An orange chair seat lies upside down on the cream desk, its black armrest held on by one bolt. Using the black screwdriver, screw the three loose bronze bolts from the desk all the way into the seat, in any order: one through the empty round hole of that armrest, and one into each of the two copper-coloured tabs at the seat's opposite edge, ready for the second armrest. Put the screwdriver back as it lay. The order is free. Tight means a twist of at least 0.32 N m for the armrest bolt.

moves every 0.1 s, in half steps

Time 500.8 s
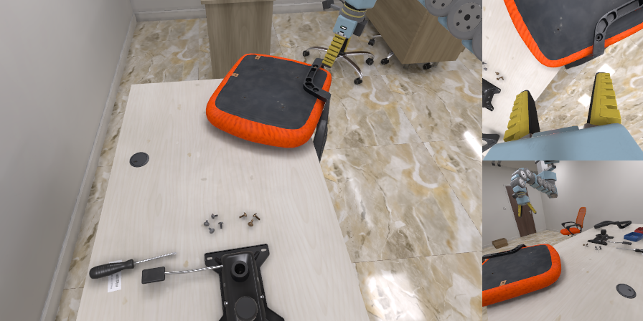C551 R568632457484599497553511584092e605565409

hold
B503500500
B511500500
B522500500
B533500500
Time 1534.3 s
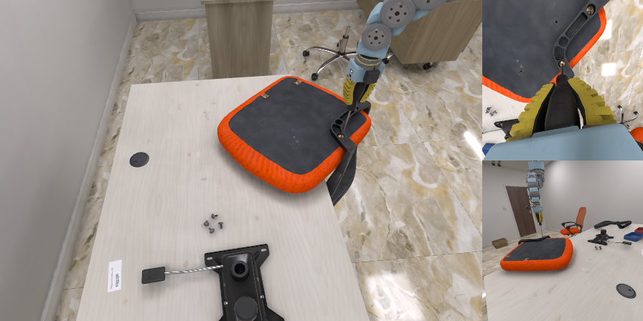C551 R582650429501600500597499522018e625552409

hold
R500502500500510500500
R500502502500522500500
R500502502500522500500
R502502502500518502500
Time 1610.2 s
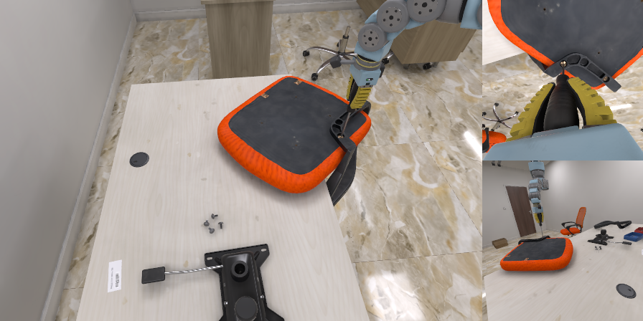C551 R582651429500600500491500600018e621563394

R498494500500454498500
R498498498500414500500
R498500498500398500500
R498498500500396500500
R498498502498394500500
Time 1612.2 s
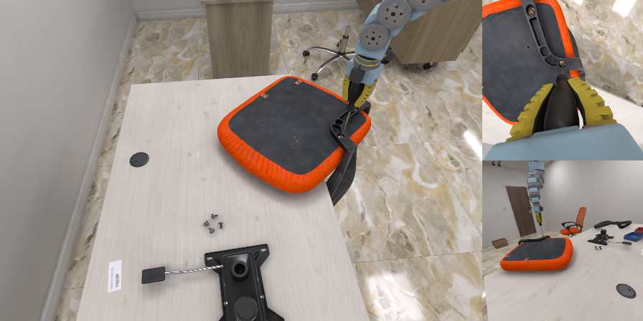C551 R582651429500600500577500437018e621550407

R498502498500388500500
R498502500498390500500
R500500502498424500500
R502498502498470502500
R500498502
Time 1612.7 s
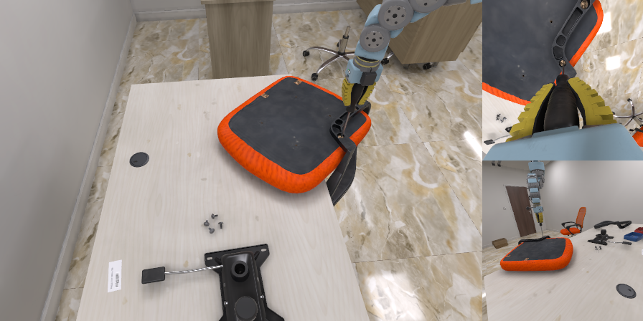C551 R582651429501600500600499509018e624554409

hold
R498498500500500500500
R498498500500504500500
R498500500500510500500
R498502500500486500500
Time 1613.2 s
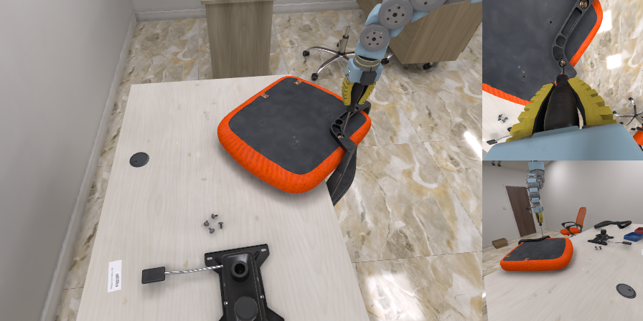C551 R582651429501600499600500505018e624554409

R500502498502450500500
R504504500500452502500
hold
R502504502498528500500
R500504500500572498500
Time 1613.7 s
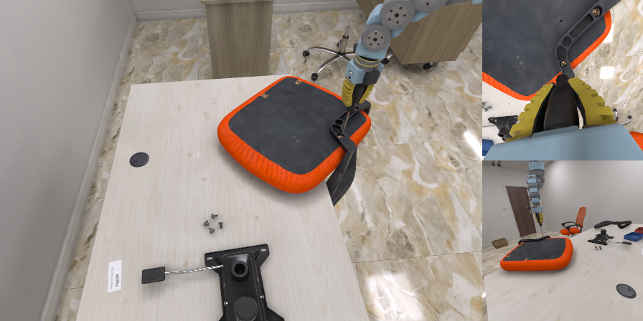C551 R582651429500600500597500523018e625554410

R500504500500566498500
R504504500500530500500
R504504498502496500500
R502504498502472498500
R502504500500474498500
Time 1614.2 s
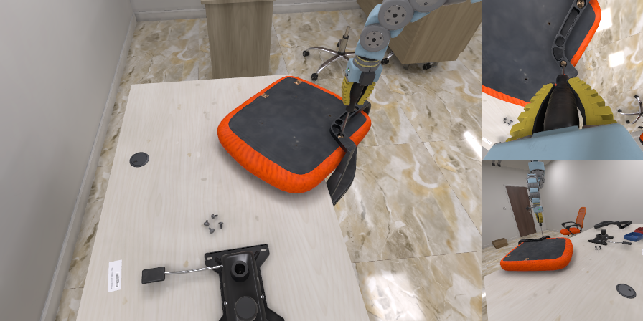C551 R581651429500600500600500505018e624554409

hold
hold
R502504498500474500500
R502504498500450500500
R502504498500464500500
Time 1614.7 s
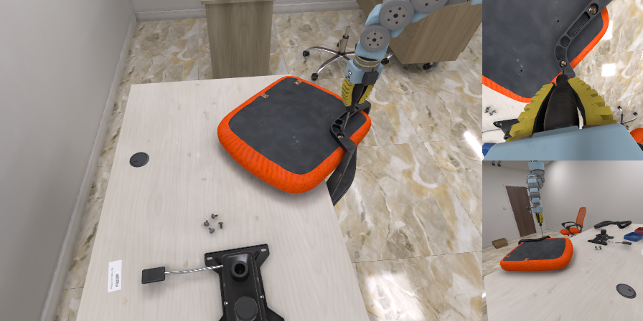C551 R582651429500600500596500528018e625555410

R502504500500496500500
R502504500500544500500
R502504502500576500500
R504504500500556500500
R504504500500518500500
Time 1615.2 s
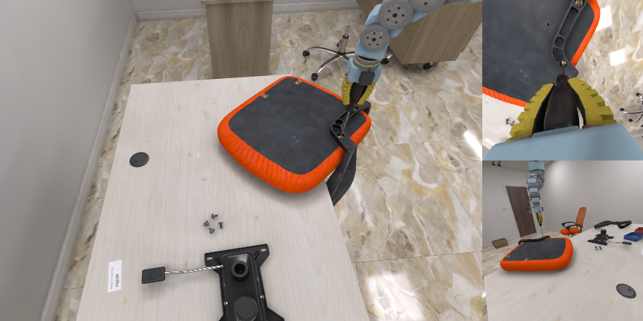C551 R582651430500600500600500495018e624553409

R502504500500486498500
R502504500500470498500
R504504500500478500500
hold
hold
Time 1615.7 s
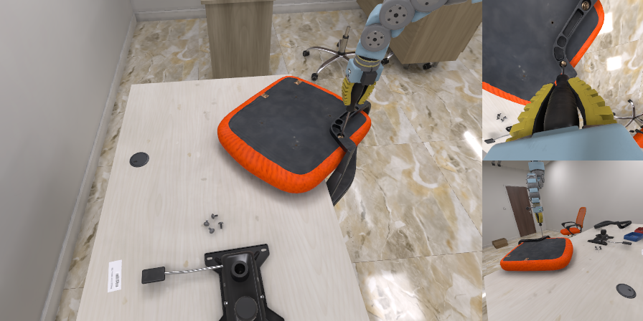C551 R582651429500600500600500509018e625554410

hold
R500504498500472498500e498508496
R500504498500450498500
R500502498500466500500
R502500500500496502500
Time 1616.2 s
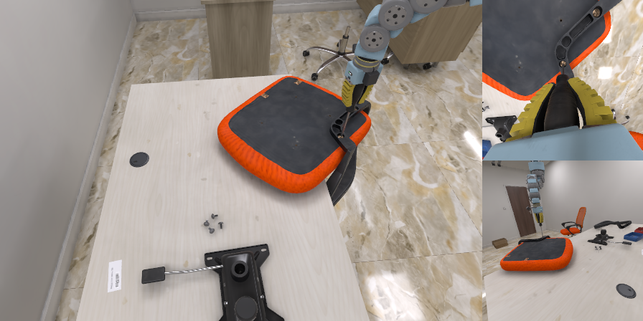C551 R582652429500600500595500532018e625555410

R500500498502542500500
R498500500500576498500
R498498502498556498500
R500498500500516500500
R500498500500486500500
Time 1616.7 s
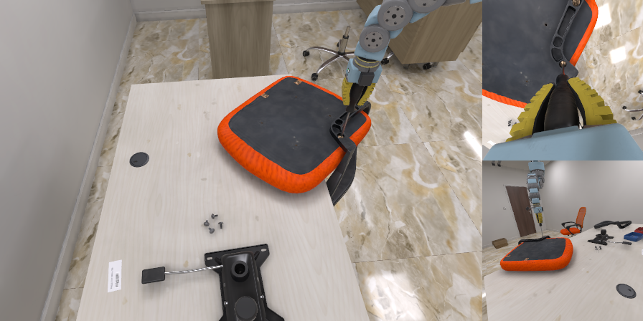C551 R582652429500600500600500495018e623553409

R502498500500470500500
R500500498500478500500
R500500498500492500500
hold
R500498502498500500500
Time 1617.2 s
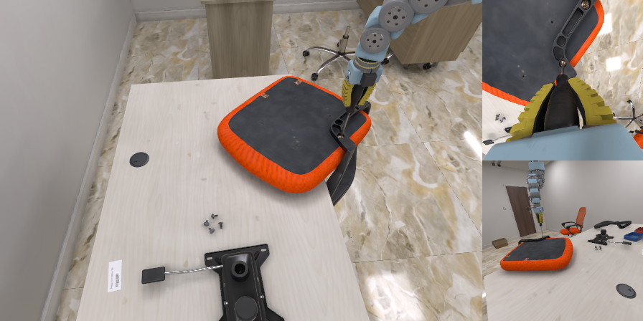C551 R582652429500600500600500509018e624554409

hold
hold
R500502500
R500504500500508500500
R500502502500548500500
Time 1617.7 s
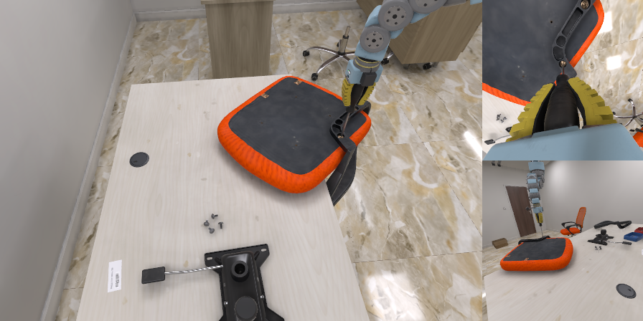C551 R582652429500600500600500507018e624554409

R500502502500592500500
R500502498502610500500
R500502498502614500500
R502502500500614500500
R502502504498614500500
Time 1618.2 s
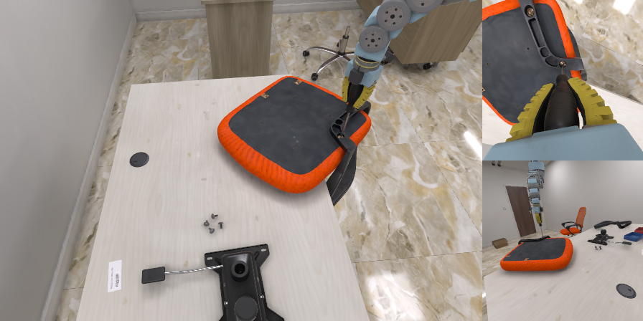C551 R582652430500600500559500420018e620551407

R498502500500614498500
R500502500500614498500
R500502498502614500500
R504502498502614502500
R502502500500612500500
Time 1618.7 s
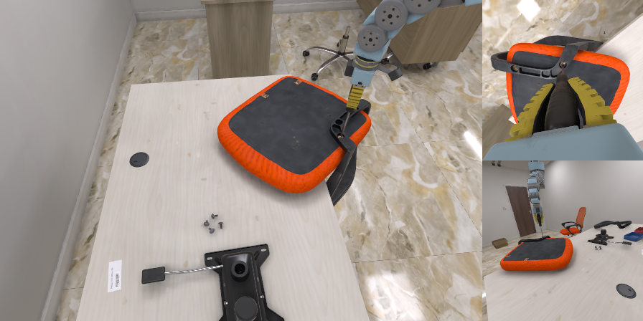C551 R582652430501600500465500406018e619552403

R502502500500612500500
R500502498502614500500
R500502498502614500500
R500502500502612500500
R500502500502606500500
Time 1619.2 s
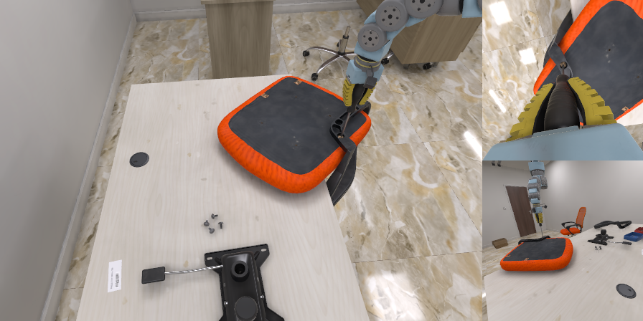C551 R583652430501600499401500487018e620559397

R500502500502580500500
R498502500502552500500
R500502500502538500500
R502502500502536502500
R500502500502536500500
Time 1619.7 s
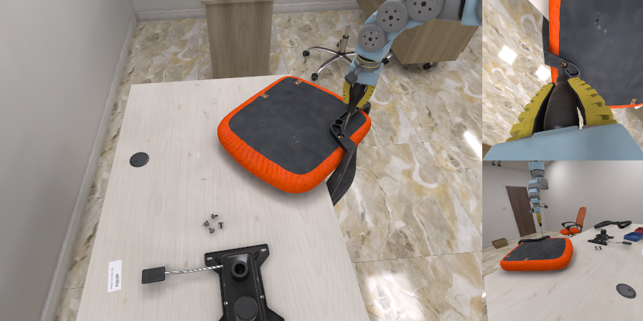C551 R583652429500600499414500550018e621562395

R500502500502534500500
R500502502500552500500
R500502498502582500500
R500502498502600500500
R498502498502604498500
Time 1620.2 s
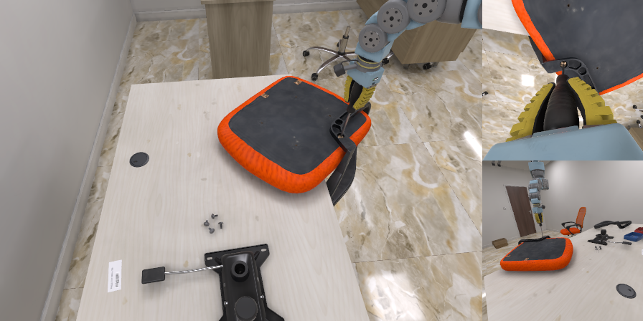C551 R583652429500600500461500592018e621563394

R498502502500592498500
R502502502500550500500
R502502500500514500500
hold
R500502500
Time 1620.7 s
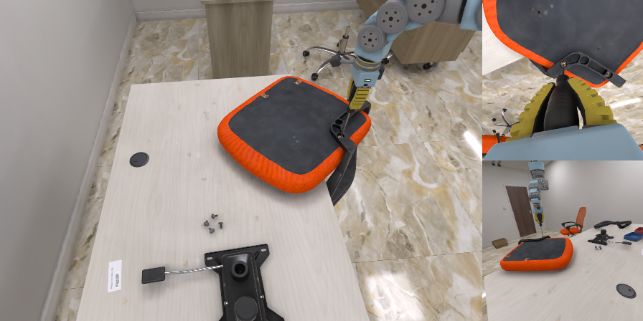C551 R582652429500600500503500600018e621564394

hold
R502502500500496500500
R502498500500484500500
R502492500500476500500
R502490502
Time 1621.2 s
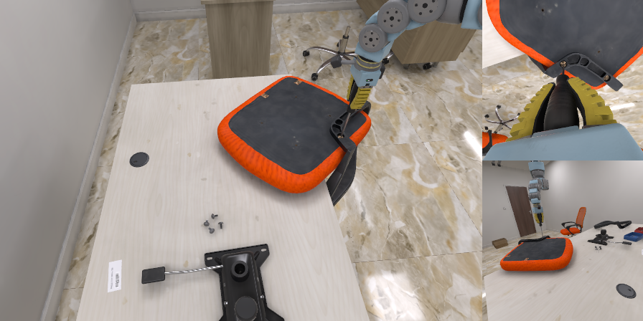C551 R583652429500600500493500600018e621563394

R498492500500482498500
R498498500500444498500
R498498498500410500500
R498498500500398500500
R498498500500396500500
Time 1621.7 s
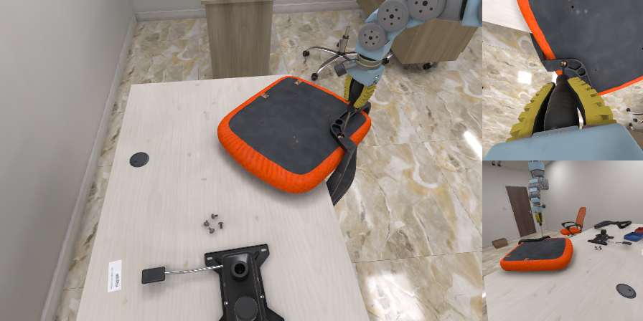C551 R582651429501600500437500578018e621562394

R500500500500394500500
R500500502498394500500
R500500502498392500500
R500498500500390500500
R498498498500390500500
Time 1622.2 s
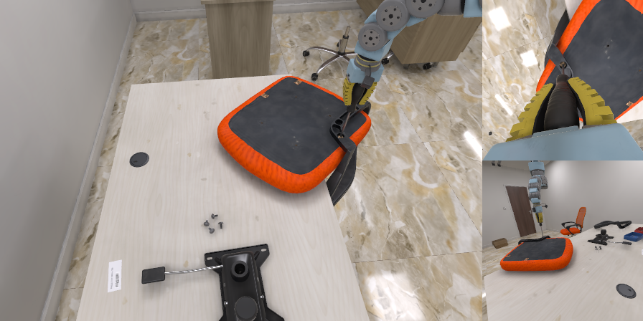C551 R582651429500600500401500485018e619556397

R496496502498390500500
R502500502498390500500
R498498502498390500500
R498496500498390500500
R500500500498390500500
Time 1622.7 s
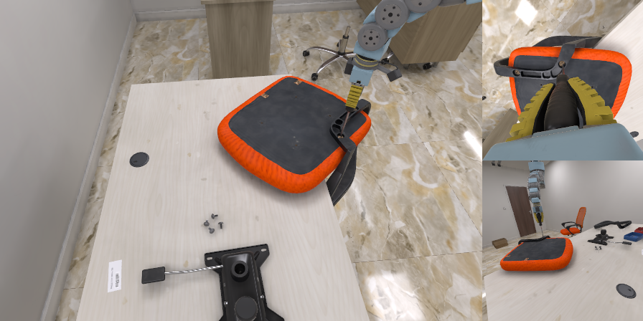C551 R582651429501600500455500411018e619551403

R500498498500390500500
R498498498500390500500
R500500502498390500500
R502502502498390500500
R500502500498390500500
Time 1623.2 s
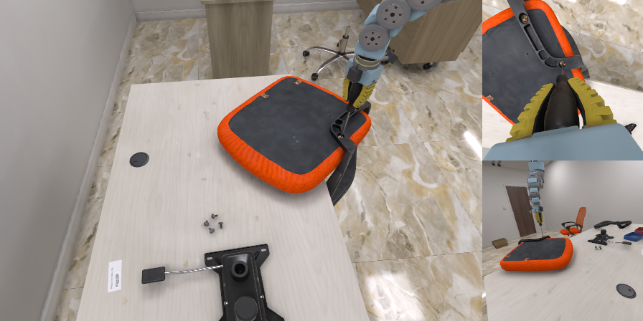C551 R582651429501600500557500418018e620550407

R498500500498388500500
R502500502498388502500
R502500502498394502500
R500500502498434500500
R498500498500476500500
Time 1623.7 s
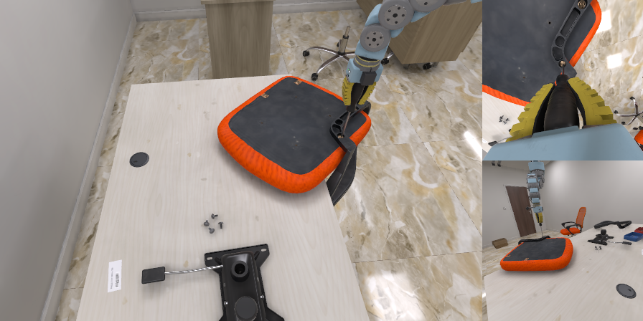C551 R582651429501600500600499505018e624554409

R496498498
hold
hold
R498500502500506500500
R500500502500508500500
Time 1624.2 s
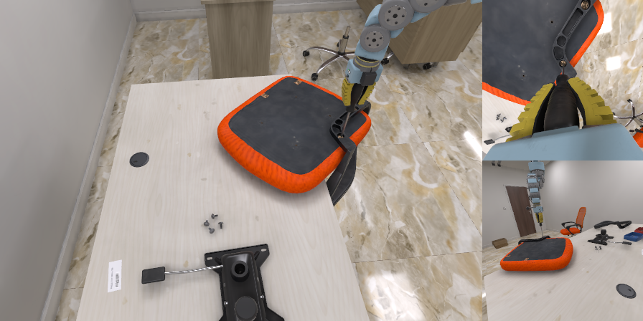C551 R582651429501600500600499508018e624554409

R500502500500480500500
R500502498500448500500
R498504498500456500500
R500504502498488500500
R504504502498538502500
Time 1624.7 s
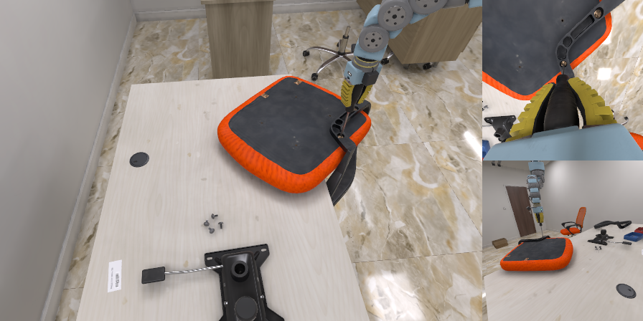C551 R581651429501600500595499531018e625557409

R504504502500576502500
R502504500500560498500
R504504500500520498500
R504504500500488500500
R502502500500470498500
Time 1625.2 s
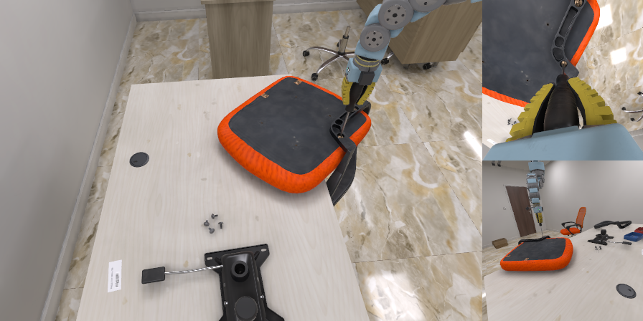C551 R581651430499600500600501499018e624554410

R502504500500476498500
hold
R502504500500498500500
hold
R502504500500496500500
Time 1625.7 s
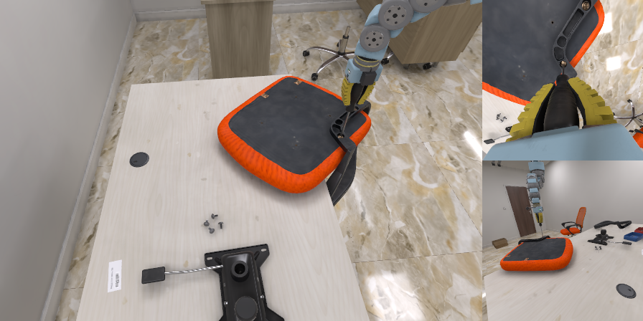C551 R582651429500600500600500509018e625554409

R502504498500476500500
R502504498500454500500
R502504498500464500500
R500504498500492500500
R500504500500538500500
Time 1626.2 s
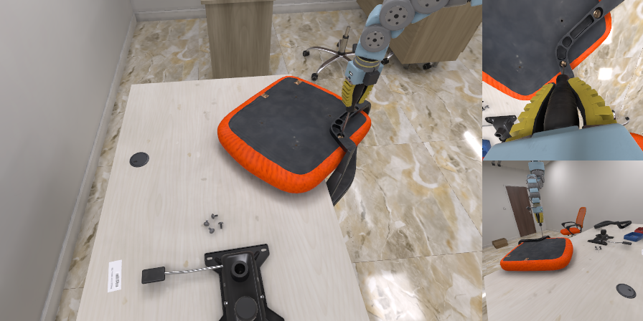C551 R582651429500600500595500532018e626556410

R500504500500574500500
R504504500500558500500
hold
R502504498500488498500e496504496
R502504498500470498500
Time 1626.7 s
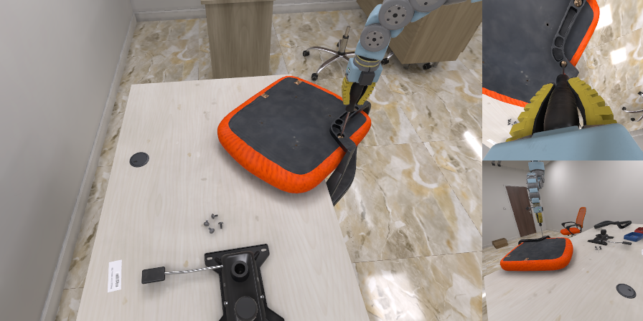C551 R582651430500600500600500499018e624553409

R502504498500476498500
hold
hold
R504504498500472500500
R504504498500450500500
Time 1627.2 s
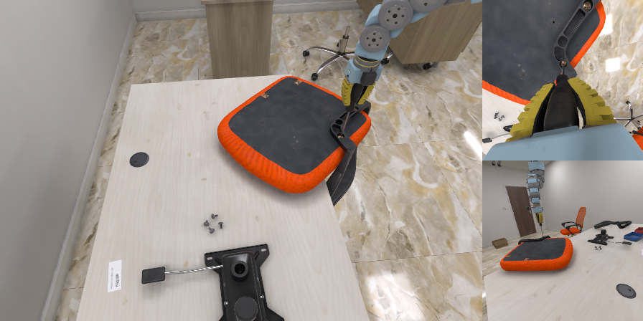C551 R582651429500600500599500517018e624554409

R500504498500464498500
R500504498500494498500
R500504500500542500500
R504504502500576502500
R502504500500556500500
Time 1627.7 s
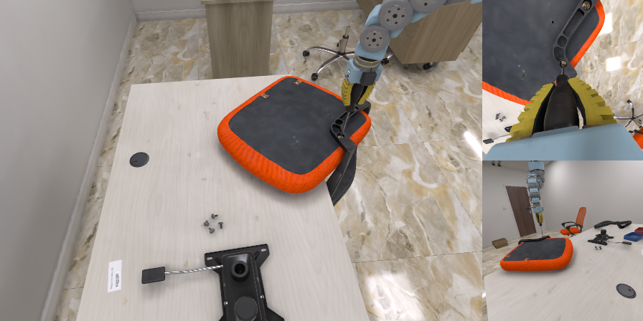C551 R582651429500600500600500502018e624553409

R502504498500512498500
R502504498500458498500
R504504498500424500500
R504504498500444500500
R502504500498486500500
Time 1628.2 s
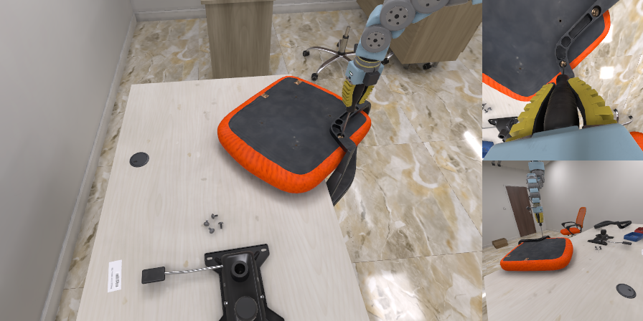C551 R582651429500600501596500528018e625554409

R502504502498538500500
R500504500500574500500
R498504500500556498500
hold
R502504500500486500500
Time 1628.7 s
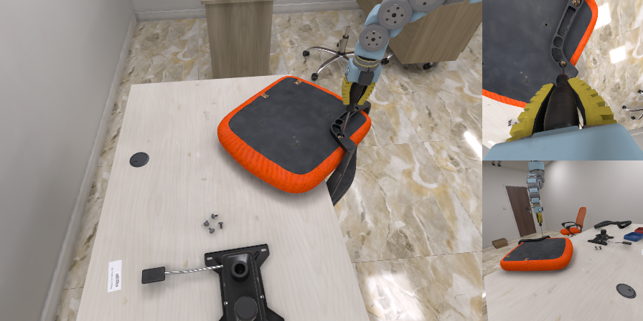C551 R582651430500600500600500494018e624554409

R502504500500468500500
R502504500500476500500
hold
hold
hold
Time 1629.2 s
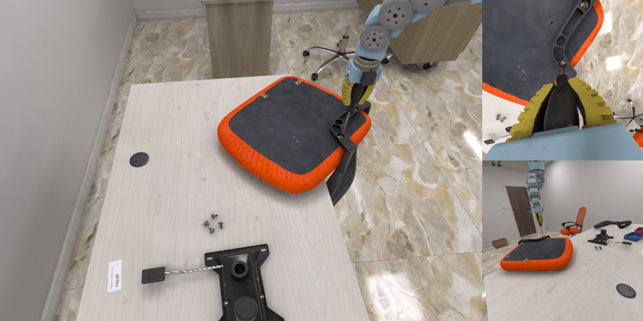C551 R582651429500600500600500509018e625554409

R500504498500472500500
R500504498500450500500
R500504500500464500500
R500504500500494500500
R502504502500542502500e488482499
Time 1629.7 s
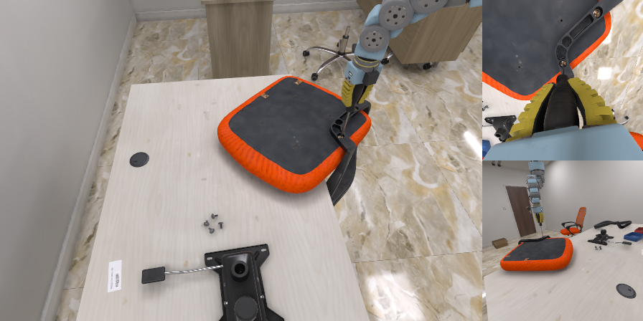C551 R582651429501600500595499531018e626556410

R502504502500576502500
R502504500500556500500
R502504500500512498500
R502504498500458498500
R504504496502422500500
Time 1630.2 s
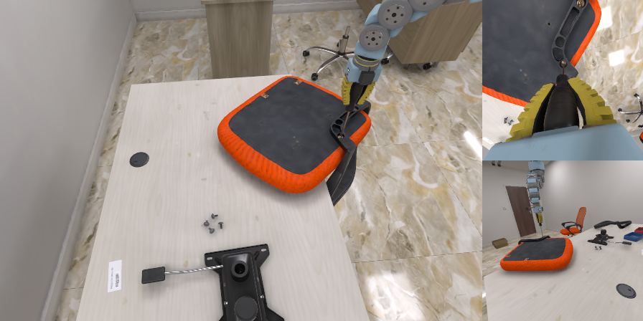C551 R582651430500600499600500500018e624554409

R502504498500442500500
R500504498500486498500
R500504500500540500500
R502504502500576502500
R502504502500556500500
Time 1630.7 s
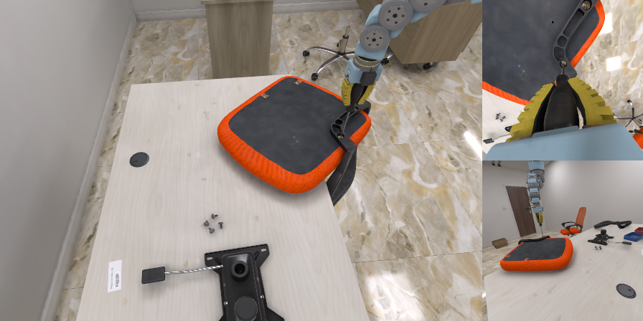C551 R582651430500600500600500502018e624553409

R500504500500516498500
R502504498502484500500
R502504500500468500500
R500504500500476498500
hold
